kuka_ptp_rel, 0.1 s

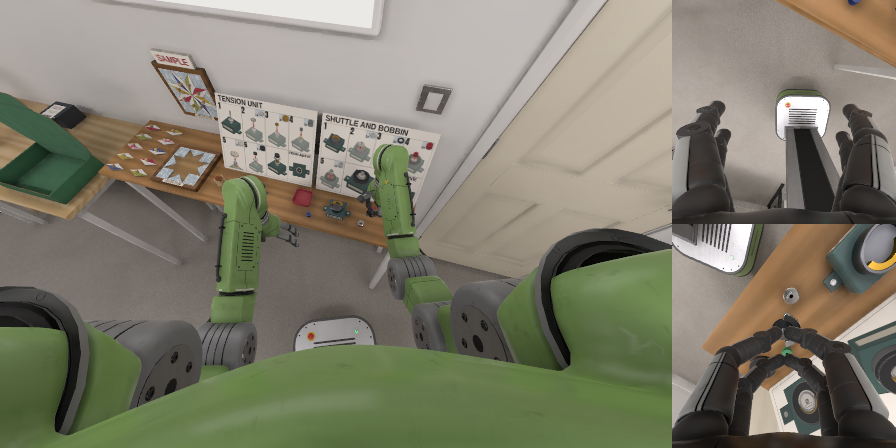R joints 0 3 31 77 122 145 98, 512 -199 941, 0 0 -100, 91 40 0, 1, tips 18 -9 147, 18 8 146, -18 6 146, -18 -6 146. L joints -6 -44 85 65 129 137 -136, 406 165 982, 0 0 -100, 0 -100 0, 126, tips 18 74 147, 18 -74 147, -18 -74 147, -18 74 147. Torso joints 815. Camera 97 -7 1643, 47 -5 -88, -10 -99 0

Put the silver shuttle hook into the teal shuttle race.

R: PTP_REL {A1 -1.07, A2 0.68, A3 0.35, A4 -1.51, A5 0.88, A6 -0.88, A7 -5.78}
R: GRIP(0.0)
R: SET_middle({middle_x 0.0, middle_y -0.9, middle_z -0.3})
